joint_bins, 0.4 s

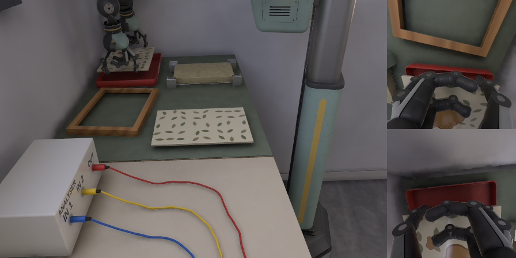R joints 101 2 -137 50 -68 27 -57, 695 -196 81, 4 -22 -97, -97 -25 2, 90, tips 0 -54 145, 23 -22 97, 0 53 147, -23 -22 97. L joints 96 15 -109 72 -72 13 -15, 616 84 77, -1 -7 -100, 96 29 -3, 90, tips 0 55 145, 23 22 98, 0 -52 147, -23 22 98. Torso joints 759. Base. Camera 33 1106 497, 25 -82 -52, -96 -26 -4

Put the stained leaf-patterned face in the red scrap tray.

126 128 126 127 129 126 128 182 128 128 128 128 128 128 128 128 128 128 128 128 126 124 127 125 129 127 129 181 128 128 128 128 128 128 128 128 128 128 128 128 128 128 128 128
